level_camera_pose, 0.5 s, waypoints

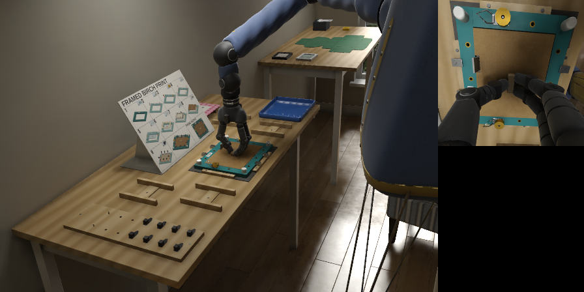R 11 732 1519, 1 100 -1, 90 -1 -44, 8, tips 0 -16 176, 15 15 178, -15 15 178. Base. Camera 773, -3 43 90, 100 6 0
R503683630501600499590499456008t500500500i500500500m500500500 B500500500

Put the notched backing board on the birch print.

R503684630502600498590498456010t500499500i500502500m500502500
